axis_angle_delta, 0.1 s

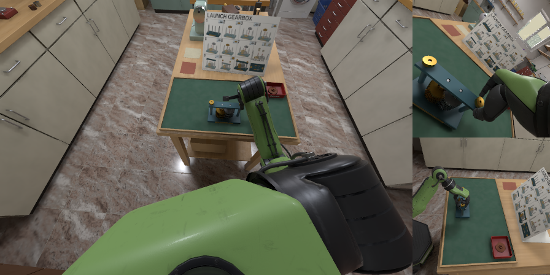R 484 -306 127, -3 -17 -98, 93 -36 3, 18, tips 15 24 124, 15 70 126, 6 43 74, -10 40 66. Base. Camera 110 -18 639, 43 -13 -89, -29 -96 0

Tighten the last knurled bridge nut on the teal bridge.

position: 0.0 0.1 0.0; rotation: -0.51 0.21 0.83 28.2; gripper: 1.1; thumb: 0.0 0.5 0.0; index: 0.0 -0.6 0.0; middle: 0.0 0.0 0.0; ring: 0.0 0.0 0.0
base: 0.0 0.0 0.0
